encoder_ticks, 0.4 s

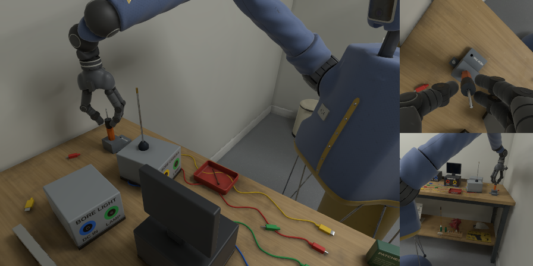R joints 132 4 -146 72 -54 58 -19, 922 -88 125, -6 0 -100, -99 13 6, 25, tips 0 -24 176, 15 23 178, -15 23 178. Torso joints 468. Base. Camera 715 666 552, -13 -83 -55, -99 13 3
3544,2097,382,2866,1435,2703,1829,25,0,-24,176,15,23,178,-15,23,178,468,0,0,2048

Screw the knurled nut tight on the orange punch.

3547,2081,377,2867,1419,2693,1343,25,0,-24,176,15,22,178,-15,23,178,467,0,0,2048
